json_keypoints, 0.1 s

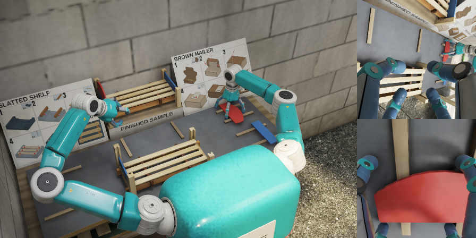R 595 -385 40, 0 1 -100, -71 71 1, 121, tips 0 -67 123, 68 0 123, 0 67 123, -68 0 123. L 481 201 328, 35 -61 -71, 76 -26 60, 41, tips 0 27 123, 27 0 123, 0 -27 123, -27 0 123. Base. Camera -638 501 1293, 68 -33 -66, -45 -89 -2
{"right": {"points": [594.9, -385.9, 160.3, 645.0, -434.5, 39.7, 544.8, -334.8, 40.8], "thumb": [0.0, -67.2, 123.4], "index": [67.9, 0.0, 123.1], "middle": [0.0, 67.5, 123.1], "ring": [-67.7, 0.0, 123.0]}, "left": {"points": [438.3, 274.2, 413.1, 504.0, 192.8, 346.9, 457.7, 208.4, 310.0], "thumb": [0.0, 27.2, 123.3], "index": [27.2, 0.0, 123.2], "middle": [0.0, -27.5, 123.1], "ring": [-27.4, 0.0, 123.3]}, "base": [0.0, 0.0, 0.000]}

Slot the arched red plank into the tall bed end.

{"right": {"points": [592.4, -386.7, 161.1, 639.3, -432.1, 40.6, 545.6, -338.7, 41.6], "thumb": [0.0, -63.3, 123.4], "index": [62.9, 0.0, 123.1], "middle": [0.0, 62.6, 123.0], "ring": [-62.7, 0.0, 123.0]}, "left": {"points": [438.1, 274.1, 413.2, 503.9, 192.6, 347.0, 457.3, 208.4, 310.0], "thumb": [0.0, 27.4, 123.7], "index": [27.9, 0.0, 123.5], "middle": [0.0, -27.1, 123.0], "ring": [-27.8, 0.0, 123.6]}}
